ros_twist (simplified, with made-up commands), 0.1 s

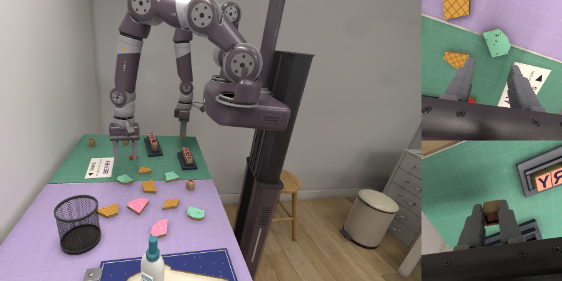R 227 -172 984, 0 0 -100, -3 100 0, 23. L 418 115 986, 0 0 -100, 96 30 0, 49. Base. Camera 196 852 1392, -10 -91 -39, -99 6 11

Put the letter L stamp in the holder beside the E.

right_twist: {linear: {x: 0.151, y: 0.061, z: 0.044}, angular: {x: -0.02, y: 0.00, z: -1.54}}
right_gripper: {position: 0.014}
left_twist: {linear: {x: 0.000, y: 0.000, z: 0.000}, angular: {x: 0.00, y: 0.00, z: 0.00}}
left_gripper: {position: 0.049}
cmd_vel: {linear: {x: 0.000, y: 0.000}, angular: {z: 0.00}}
